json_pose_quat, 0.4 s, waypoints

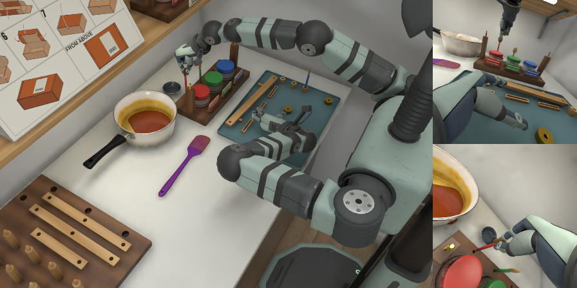R 723 -121 132, 0 0 -100, 100 0 0, 0, tips 13 32 105, 14 44 106, 5 38 53, -9 36 47. L 428 -183 50, 38 -83 -40, -91 -42 -1, 79, tips 12 7 104, 19 -82 106, 6 -86 105, -8 -34 55. Base. Camera 117 731 971, 32 -57 -76, -85 -52 3
{"right": {"position": [0.723, -0.121, 0.132], "rotation": [0.003, 0.708, 0.706, -0.001], "gripper": 0.000, "thumb": [0.013, 0.032, 0.105], "index": [0.014, 0.044, 0.106], "middle": [0.005, 0.038, 0.053], "ring": [-0.009, 0.036, 0.047]}, "left": {"position": [0.428, -0.183, 0.050], "rotation": [0.293, 0.702, -0.454, 0.463], "gripper": 0.079, "thumb": [0.012, 0.007, 0.104], "index": [0.019, -0.082, 0.106], "middle": [0.006, -0.086, 0.105], "ring": [-0.008, -0.034, 0.055]}, "base": [0.000, 0.000, 0.000]}

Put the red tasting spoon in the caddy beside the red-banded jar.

{"right": {"position": [0.720, -0.121, 0.129], "thumb": [0.015, 0.043, 0.102], "index": [0.015, 0.035, 0.103]}, "left": {"rotation": [0.294, 0.703, -0.454, 0.463], "thumb": [0.013, 0.007, 0.105], "index": [0.020, -0.086, 0.105]}}
